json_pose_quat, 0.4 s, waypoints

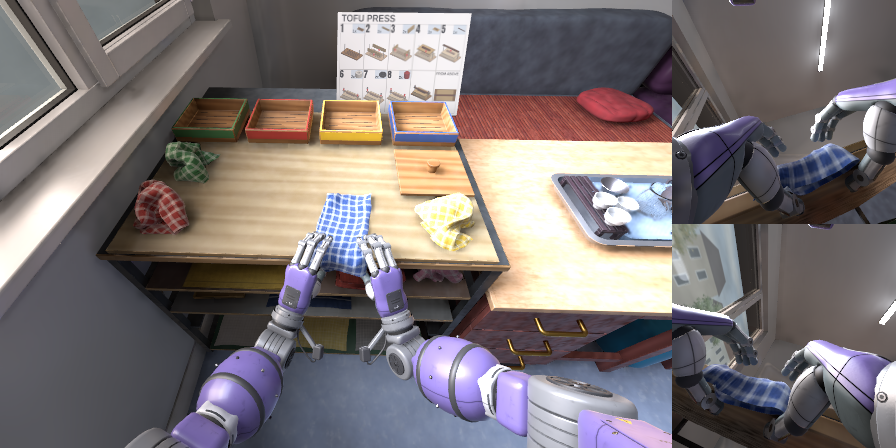R 529 -56 11, 91 39 -11, 13 -1 99, 70, tips 15 4 124, 21 89 125, 4 89 125, -12 90 121. L 532 22 12, 89 -45 -11, -12 1 -99, 69, tips 15 -5 125, 21 -89 125, 4 -89 126, -13 -90 122. Base. Head 0 50. Camera 172 0 541, 64 0 -77, 0 -100 0
{"right": {"position": [0.529, -0.056, 0.011], "rotation": [0.351, 0.429, 0.611, 0.565], "gripper": 0.070, "thumb": [0.015, 0.004, 0.124], "index": [0.021, 0.089, 0.125], "middle": [0.004, 0.089, 0.125], "ring": [-0.012, 0.090, 0.121]}, "left": {"position": [0.532, 0.022, 0.012], "rotation": [0.334, -0.406, 0.625, -0.577], "gripper": 0.069, "thumb": [0.015, -0.005, 0.125], "index": [0.021, -0.089, 0.125], "middle": [0.004, -0.089, 0.126], "ring": [-0.013, -0.090, 0.122]}, "base": [0.000, 0.000, 0.000], "head": [0.002, 0.872]}

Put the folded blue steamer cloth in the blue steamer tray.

{"right": {"position": [0.514, -0.057, 0.015]}, "left": {"position": [0.519, 0.022, 0.014]}, "head": [0.001, 0.872]}
